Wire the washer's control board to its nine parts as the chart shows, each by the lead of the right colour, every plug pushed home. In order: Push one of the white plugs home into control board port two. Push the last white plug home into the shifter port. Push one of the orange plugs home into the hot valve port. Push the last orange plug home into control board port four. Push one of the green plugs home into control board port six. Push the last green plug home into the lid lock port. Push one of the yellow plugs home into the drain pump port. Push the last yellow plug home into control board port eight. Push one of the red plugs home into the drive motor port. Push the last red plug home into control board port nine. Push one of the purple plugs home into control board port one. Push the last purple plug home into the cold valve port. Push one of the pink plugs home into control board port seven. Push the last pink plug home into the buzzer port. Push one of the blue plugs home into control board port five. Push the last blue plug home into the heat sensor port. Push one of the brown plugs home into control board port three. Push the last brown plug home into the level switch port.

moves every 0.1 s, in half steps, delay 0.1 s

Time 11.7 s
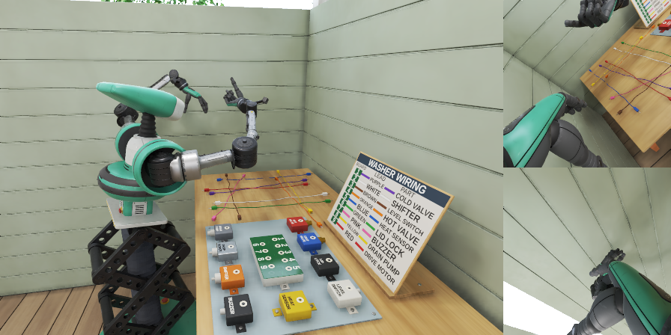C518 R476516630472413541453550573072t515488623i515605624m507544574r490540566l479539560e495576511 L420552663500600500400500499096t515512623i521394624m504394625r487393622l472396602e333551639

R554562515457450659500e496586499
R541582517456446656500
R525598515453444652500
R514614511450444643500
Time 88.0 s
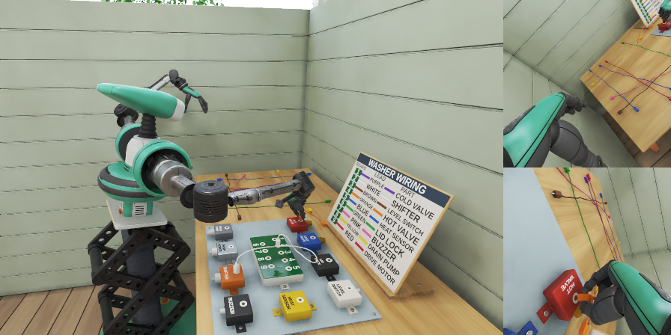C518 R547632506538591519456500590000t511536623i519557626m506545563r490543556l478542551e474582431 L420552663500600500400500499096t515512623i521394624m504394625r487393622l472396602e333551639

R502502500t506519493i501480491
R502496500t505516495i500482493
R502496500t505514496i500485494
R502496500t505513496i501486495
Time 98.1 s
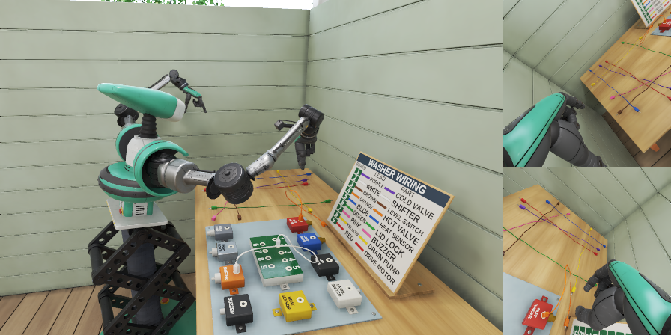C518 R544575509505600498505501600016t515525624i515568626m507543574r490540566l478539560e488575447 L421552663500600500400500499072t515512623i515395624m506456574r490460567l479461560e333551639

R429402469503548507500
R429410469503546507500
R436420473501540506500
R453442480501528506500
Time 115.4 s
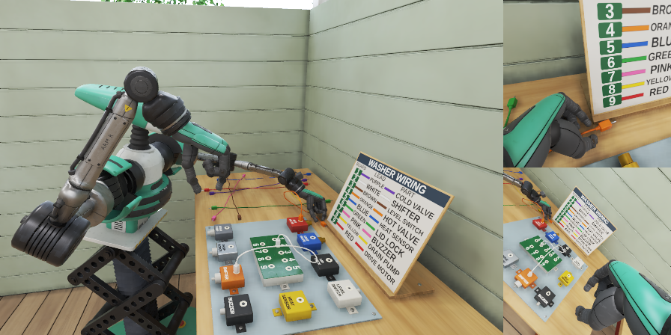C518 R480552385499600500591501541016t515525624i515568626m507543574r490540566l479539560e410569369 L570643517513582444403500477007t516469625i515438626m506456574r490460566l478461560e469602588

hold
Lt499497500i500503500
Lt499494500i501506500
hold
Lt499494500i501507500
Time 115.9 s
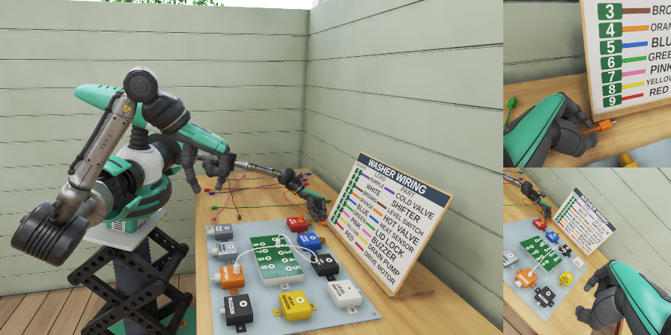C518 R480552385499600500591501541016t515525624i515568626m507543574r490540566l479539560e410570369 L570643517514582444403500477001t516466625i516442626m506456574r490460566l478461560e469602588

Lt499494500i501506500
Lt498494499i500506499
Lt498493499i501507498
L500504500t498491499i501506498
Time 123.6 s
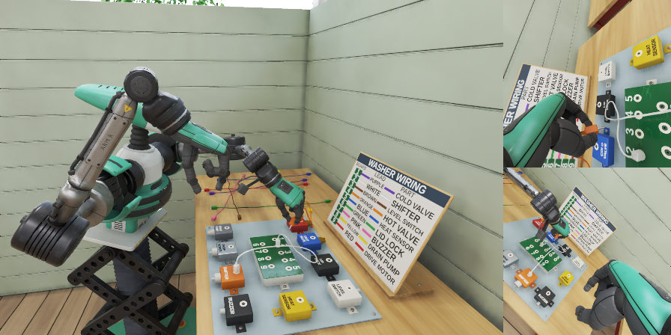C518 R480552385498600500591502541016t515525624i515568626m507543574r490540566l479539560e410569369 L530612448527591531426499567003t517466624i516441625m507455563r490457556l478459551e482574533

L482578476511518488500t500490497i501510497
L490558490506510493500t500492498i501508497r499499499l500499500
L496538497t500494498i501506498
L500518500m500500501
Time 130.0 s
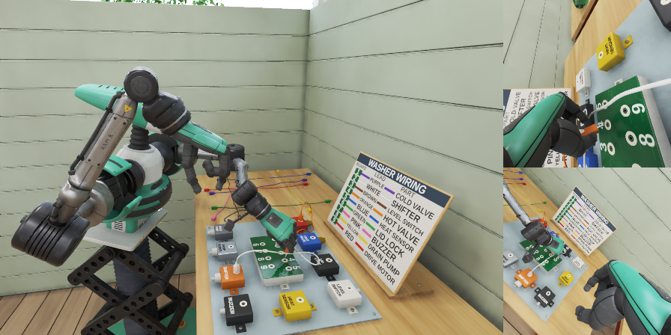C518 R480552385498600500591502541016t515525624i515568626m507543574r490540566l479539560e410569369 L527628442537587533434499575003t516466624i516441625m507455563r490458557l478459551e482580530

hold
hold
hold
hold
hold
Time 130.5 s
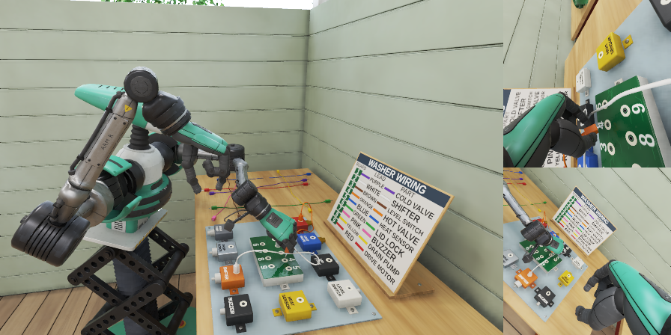C518 R480552385498600500591502541016t515525624i515568626m507543574r490540566l479539560e410569369 L527628442537587533434499575003t516466624i516441625m507455563r490458557l478459551e482580530

hold
hold
hold
hold
hold
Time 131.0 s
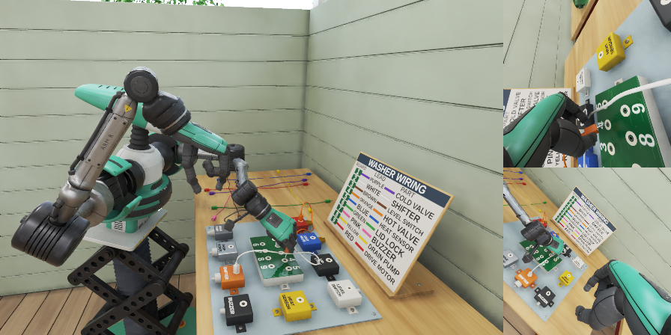C518 R480552385498600500591502541016t515525624i515568626m507543574r490540566l479539560e410569369 L527628442537587533434499575003t516466624i516441625m507455563r490458557l478459551e482580530

hold
hold
hold
hold
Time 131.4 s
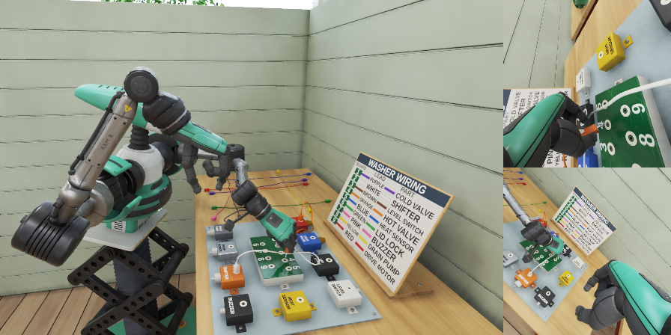C518 R480552385498600500591502541016t515525624i515568626m507543574r490540566l479539560e410569369 L527628442537587533434499575003t516466624i516441625m507455563r490458557l478459551e482580530

hold
hold
hold
hold
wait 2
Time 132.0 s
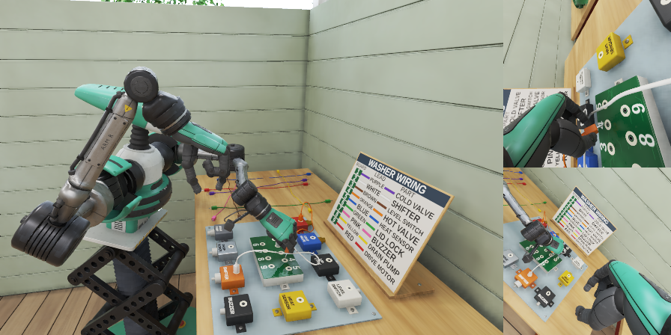C518 R480552385498600500591502541016t515525624i515568626m507543574r490540566l479539560e410569369 L527628442537587533434499575003t516466624i516441625m507455563r490458557l478459551e482580530

hold
hold
hold
hold
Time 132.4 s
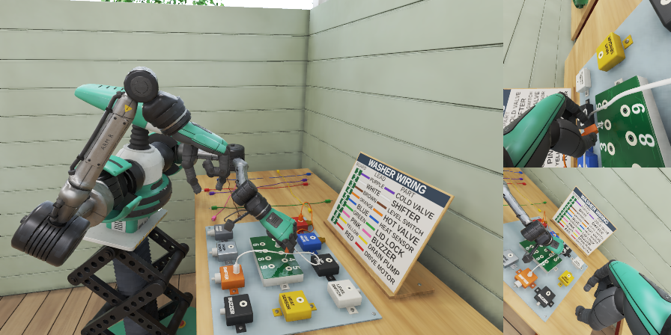C518 R480552385498600500591502541016t515525624i515568626m507543574r490540566l479539560e410569369 L527628442537587533434499575003t516466624i516441625m507455563r490458557l478459551e482580530

hold
hold
hold
hold
hold
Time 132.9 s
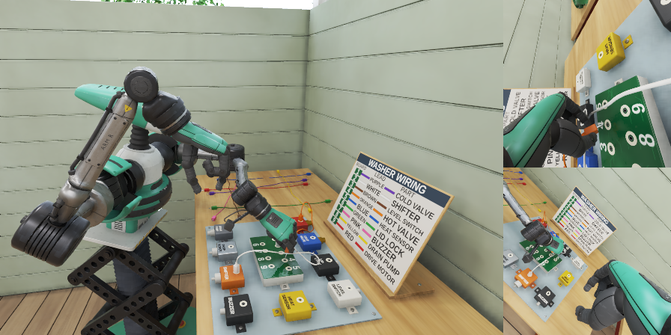C518 R480552385498600500591502541016t515525624i515568626m507543574r490540566l479539560e410569369 L527628442537587533434499575003t516466624i516441625m507455563r490458557l478459551e482580530

hold
hold
hold
hold
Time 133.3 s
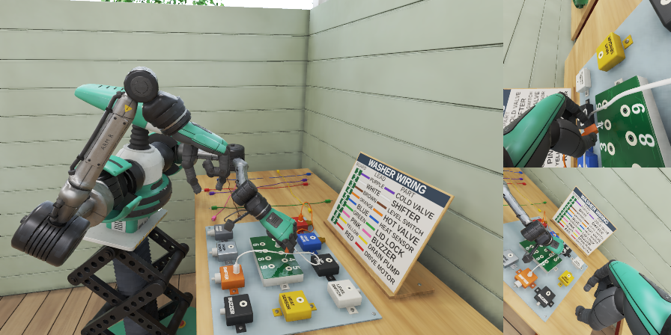C518 R480552385498600500591502541016t515525624i515568626m507543574r490540566l479539560e410569369 L527628442537587533434499575003t516466624i516441625m507455563r490458557l478459551e482580530

hold
hold
hold
hold
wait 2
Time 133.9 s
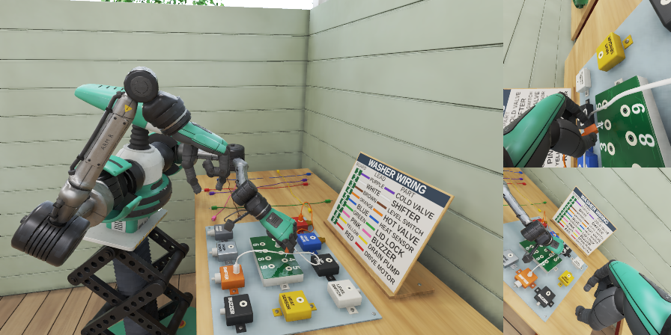C518 R480552385498600500591502541016t515525624i515568626m507543574r490540566l479539560e410569369 L527628442537587533434499575003t516466624i516441625m507455563r490458557l478459551e482580530

hold
hold
hold
hold
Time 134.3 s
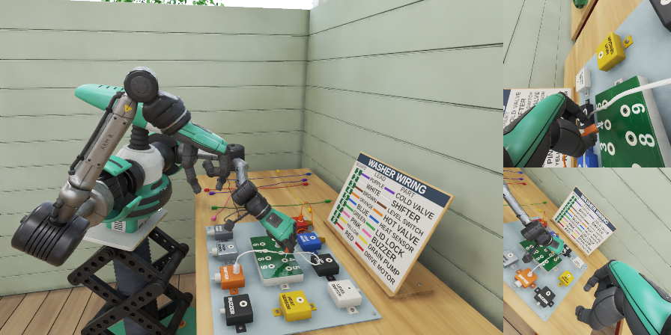C518 R480552385498600500591502541016t515525624i515568626m507543574r490540566l479539560e410569369 L527628442537587533434499575003t516466624i516441625m507455563r490458557l478459551e482580530

hold
hold
hold
hold
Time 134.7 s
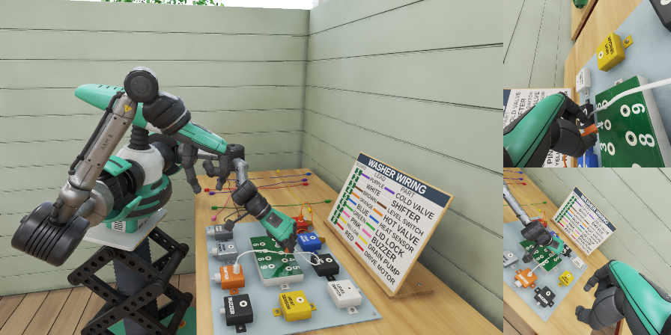C518 R480552385498600500591502541016t515525624i515568626m507543574r490540566l479539560e410569369 L527628442537587533434499575003t516466624i516441625m507455563r490458557l478459551e482580530

hold
hold
hold
hold
L491500496
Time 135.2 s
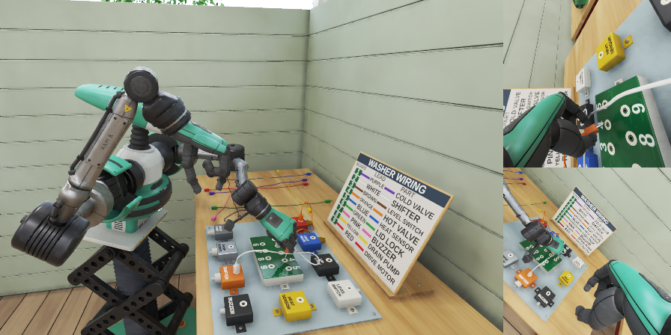C518 R480552385498600500591502541016t515525624i515568626m507543574r490540566l479539560e410569369 L527628442537587533434499575003t516466624i516441625m507455563r490458557l478459551e482580530

L483502492
L487504493502502502500
L496506497
L504506501
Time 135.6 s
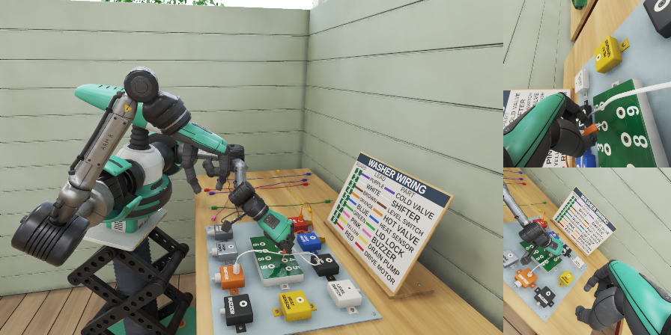C518 R480552385499600500591502541016t515525624i515568626m507543574r490540566l479539560e410569369 L525629442537587534435498576003t516466624i516441625m507455564r490458557l478459551e482581529

L506506501
L507506504
L505506503
L504506501
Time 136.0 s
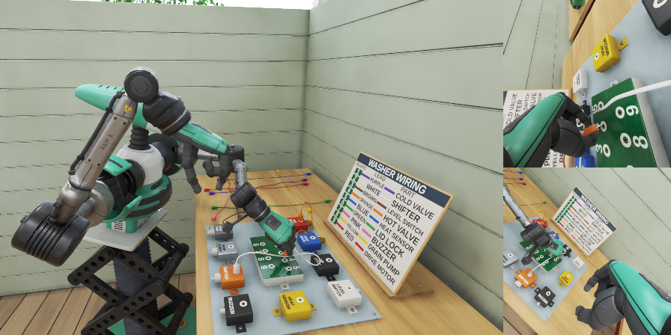C518 R480552385498600500591502541016t515525624i515568626m507543574r490540566l479539560e410569369 L526630442537587534435498576003t516466624i516441625m507455564r490458557l478459551e482582529

L500504500
L496502497
L493500494e499492496
L491498492
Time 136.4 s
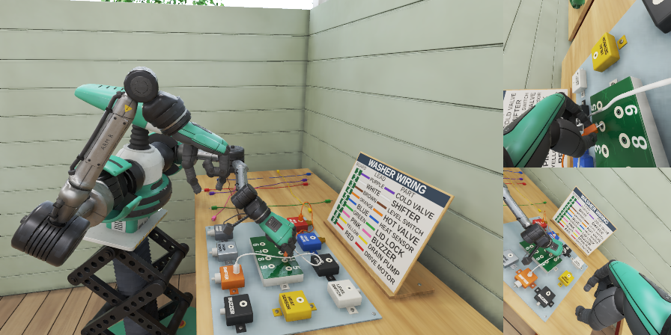C518 R480552385498600500591502541016t515525624i515568626m507543574r490540566l479539560e410570369 L526631441537587534435498576003t516466624i516441625m507455564r490458557l478459551e482581529

L491496492
L491498494
L491498494
hold
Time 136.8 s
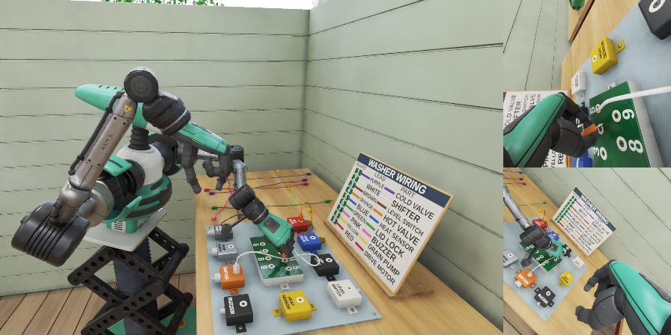C518 R480552385498600500591502541016t515525624i515568626m507543574r490540566l479539560e410570369 L525631440537587534435498576003t516466624i516441625m507455564r490458557l478459551e481581527

hold
hold
hold
hold
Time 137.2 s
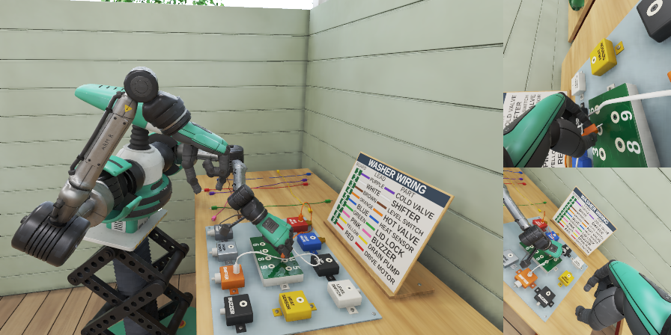C518 R480552385498600500591502541016t515525624i515568626m507543574r490540566l479539560e410570369 L524631440537587534435498576003t516466624i516441625m507455564r490458557l478459551e481581527

hold
L500496500
L500492500
L500486500t500494498l500500501
L498484500m500501501
L500486500i501506498r500500501
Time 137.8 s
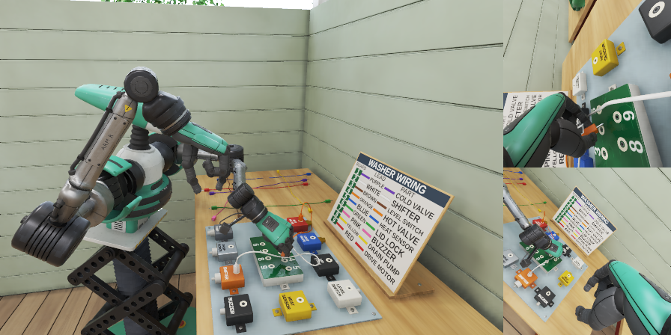C518 R480552385498600500591502541016t515525624i515568626m507543574r490540566l479539560e410570369 L524628440537587534435498576003t516466624i516441625m507455564r490458557l478459552e481580527

L500488500t500494499
Lm500500501l501500501
Lt500495499
hold
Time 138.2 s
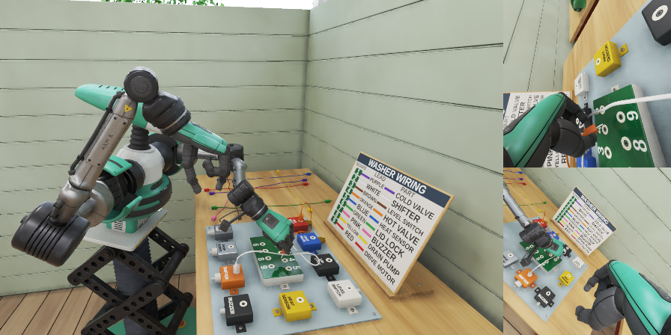C518 R480552385498600500591502541016t515525624i515568626m507543574r490540566l479539560e410570369 L524627440537587534435498576003t515466624i516441625m507456565r490458558l479459553e481579527

hold
hold
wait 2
L498490500498500498500
L498480502496500497500
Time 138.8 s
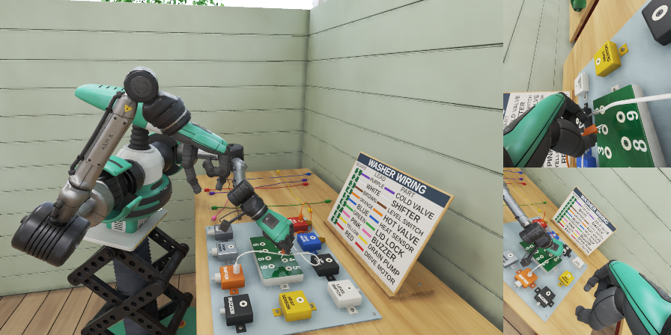C518 R480552385498600500591502541016t515525624i515568626m507543574r490540566l479539560e410570369 L524627440537587534435498576003t515466624i516441625m507456565r490458558l479459553e481579527

L500462502
L502446502498504498500
L501428504500510500500
L499424506500516500500
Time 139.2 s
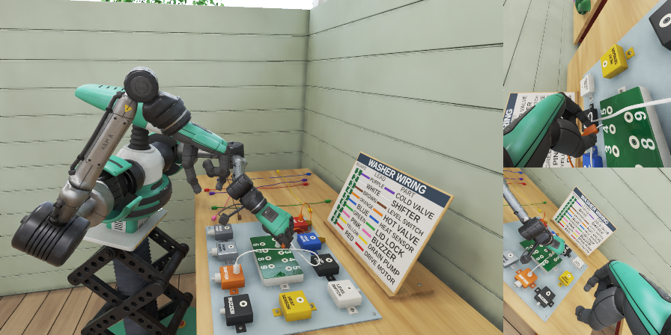C518 R480552385498600500591502541016t515525624i515568626m507543574r490540566l479539560e410570369 L524619440539587531436501577003t515466624i516441625m507456565r490458558l479459553e482575530

L500448508500520500500e505474527
L502486511500524500500
L503534513502522500500
L502568511502520500500
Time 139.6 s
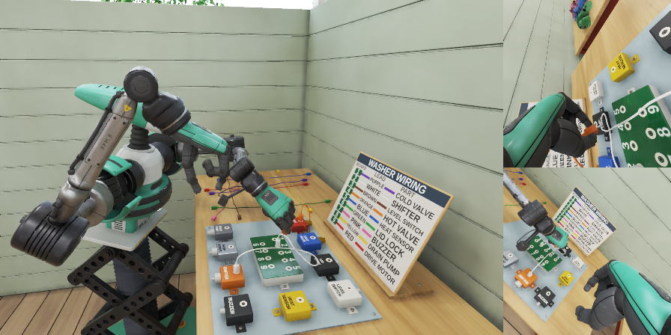C518 R480552385499600500591501541016t515525624i515568626m507543574r490540566l479539560e410569369 L525611441543586526448501586003t515466624i516441625m507456565r490458558l479459553e483574536

L503576507500514500500
L501564504
L500542502
L498526500500502500500
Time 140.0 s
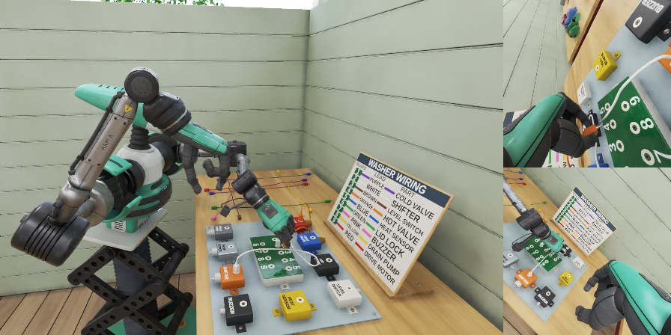C518 R480552385498600500591502541016t515525624i515568626m507543574r490540566l479539560e410569369 L525625442545586522455500589003t515466624i516441625m507456565r490458558l479459553e484580539

hold
hold
hold
hold
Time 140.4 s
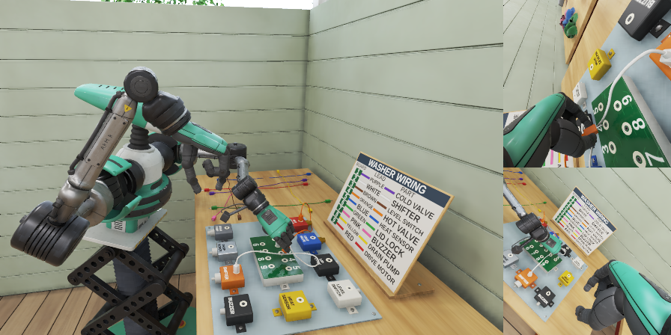C518 R480552385499600500591502541016t515525624i515568626m507543574r490540566l479539560e410569369 L525627442545586522456500590003t515466624i516441625m507456565r490458558l479459553e484581539

hold
hold
hold
L500504498508502491500
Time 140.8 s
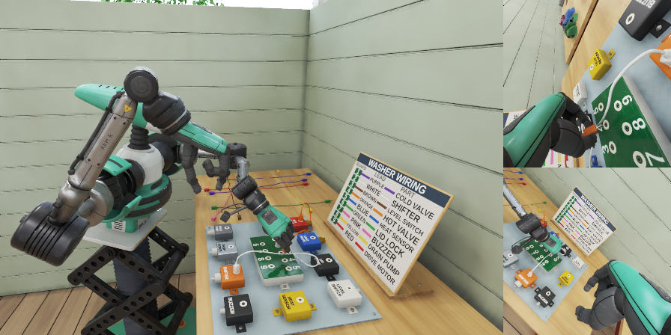C518 R480552385498600500591502541016t515525624i515568626m507543574r490540566l479539560e410569369 L525627442545586522456500590003t515466624i516441625m507456565r490458558l479459553e484581539

L501508496516506481500
L499510494521508476500e495484473
L499508496521506476500
L499508496515504485500
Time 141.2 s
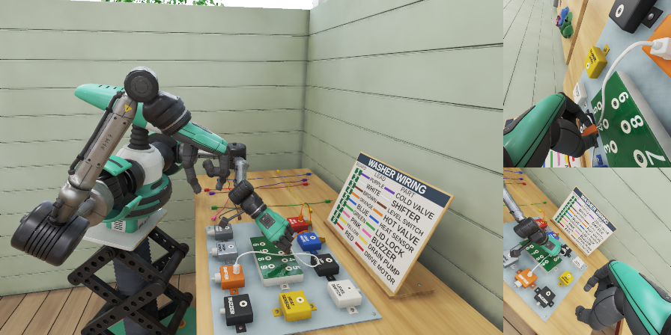C518 R480552385498600500591502541016t515525624i515568626m507543574r490540566l479539560e410569369 L526628442556578529459496591003t515466624i516441625m507456565r490458558l479459553e483579534

L500508498
L504506501
L508506502
L508506502
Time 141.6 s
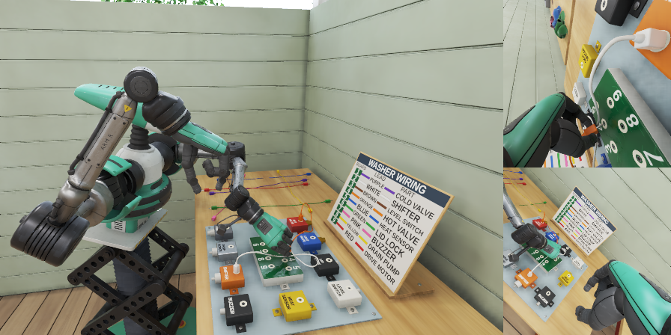C518 R480552385498600500591502541016t515525624i515568626m507543574r490540566l479539560e410569369 L526629441560573532460493591003t515466624i516441625m507456565r490458558l479459553e483579533

L506506499
L502506500
L500506500
L496502499
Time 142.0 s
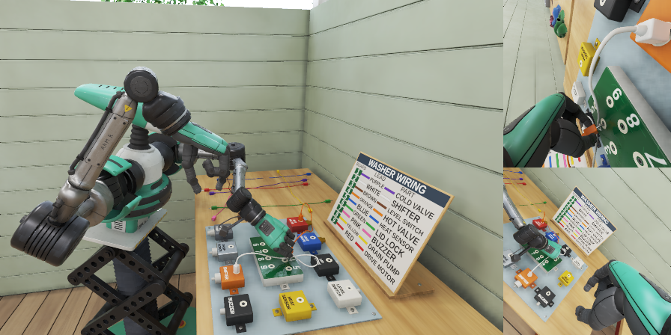C518 R480552385498600500591502541016t515525624i515568626m507543574r490540566l479539560e410569369 L527631441560573532460493591003t515466624i516441625m507456565r490458558l479459553e483580533

L493500496
L491498496
L491498496
L491496496
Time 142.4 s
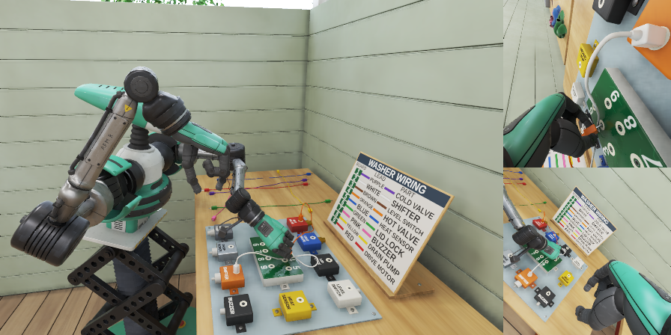C518 R480552385498600500591502541016t515525624i515568626m507543574r490540566l479539560e410569369 L526631441560573532460493591003t515466624i516441625m507456565r490458558l479459553e482580532

L491498496
L491498496
L493500496
L495500497
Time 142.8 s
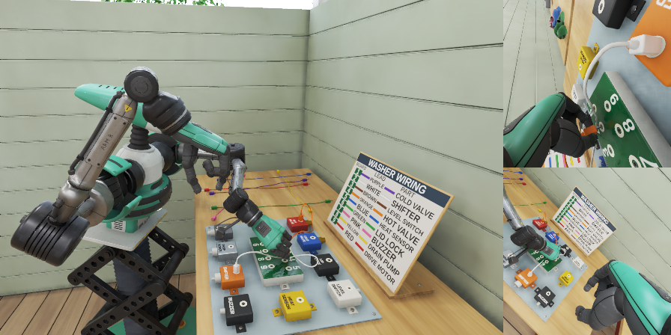C518 R480552385498600500591502541016t515525624i515568626m507543574r490540566l479539560e410569369 L524631440560573532460493591003t515466624i516441625m507456565r490458558l479459553e482580531

hold
hold
hold
L500494500t502493498i501507498
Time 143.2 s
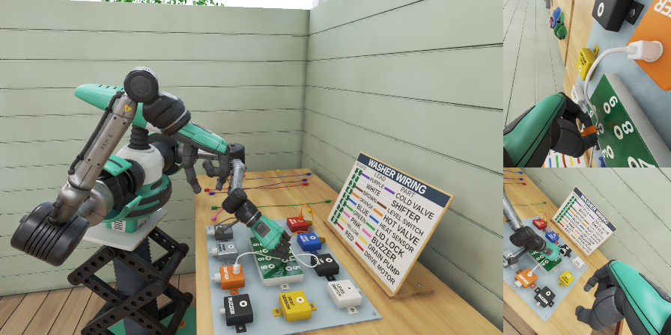C518 R480552385498600500591502541016t515525624i515568626m507543574r490540566l479539560e410569369 L524631440560573532460493591003t514466624i516441625m507456565r490458558l479459553e482580531

L500486500t502492498
L500476502m500500499r500500499l500500499
L497472504
L497468505
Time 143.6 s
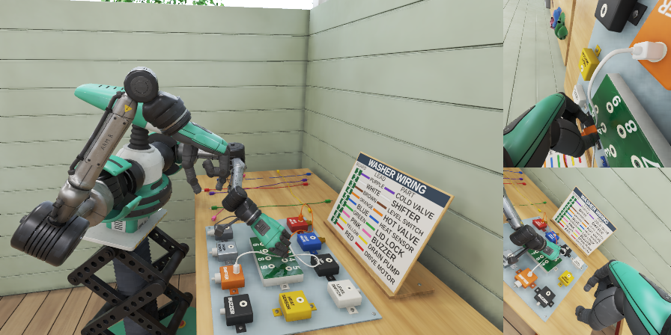C518 R480552385498600500591502541016t515525624i515568626m507543574r490540566l479539560e410569369 L524628440560573532460493591002t515466624i516441625m507456565r490458558l478459552e482579532

L496470507
L495476513
L494484517
L492494519
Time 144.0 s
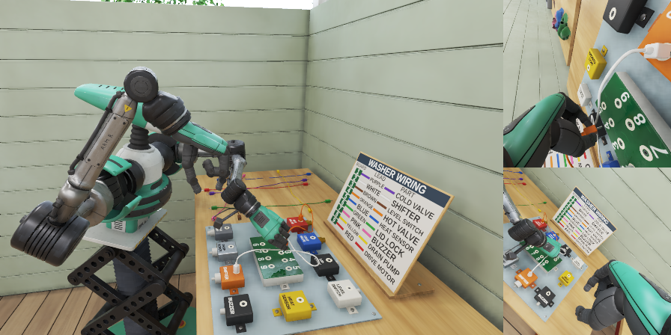C518 R480552385499600500591501541016t515525624i515568626m507543574r490540566l479539560e410569369 L523623442560573532460493591002t515466624i516441625m507456564r490458557l478459552e483576534

L492504517e503494515
L493516513
L497520505
L500524500
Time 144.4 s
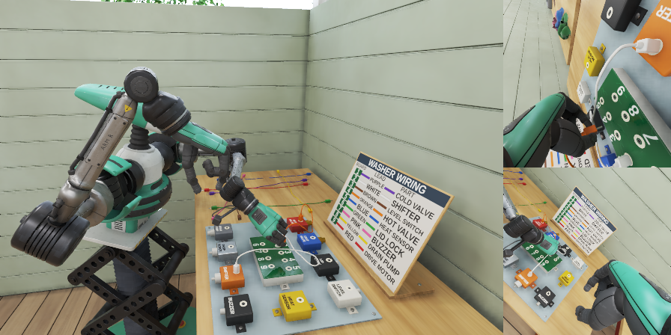C518 R480552385498600500591502541016t515525624i515568626m507543574r490540566l479539560e410569369 L522624445560573532460493591002t515466624i516441625m507456564r490458557l478459552e483577537

L503522496
L504516491
L505508485
L506502481
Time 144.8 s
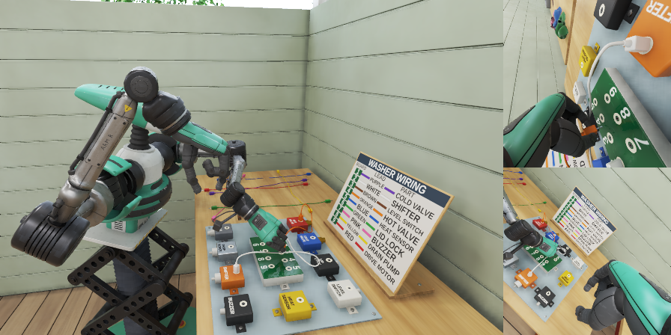C518 R480552385498600500591502541016t515525624i515568626m507543574r490540566l479539560e410569369 L522628443560573532460493591002t515466624i516441625m507456564r490458557l478459552e483579535

L508500483
L507498485
L504498489
L504498493
